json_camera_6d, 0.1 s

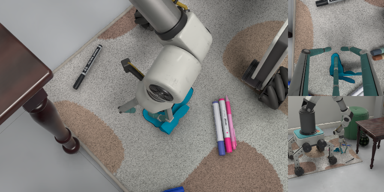R -1 25 942, -17 21 96, 93 -31 22, 37, tips 0 -26 200, 22 13 200, -20 12 199. Base. Camera 916, -2 -36 -93
{"arm": {"position": [-0.001, 0.025, 0.942], "rotation": [-0.342, -0.930, 0.139, 0.925, -0.306, 0.224], "gripper": 0.037, "thumb": [0.000, -0.026, 0.200], "index": [0.022, 0.013, 0.200], "middle": [-0.020, 0.012, 0.199]}, "base": [0.000, 0.000, 0.000]}

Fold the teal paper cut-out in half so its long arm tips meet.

{"arm": {"position": [0.004, 0.028, 0.943], "rotation": [-0.341, -0.930, 0.137, 0.925, -0.307, 0.224], "gripper": 0.046, "thumb": [0.000, -0.026, 0.199], "index": [0.022, 0.013, 0.200], "middle": [-0.032, 0.019, 0.202]}, "base": [0.000, 0.000, 0.000]}
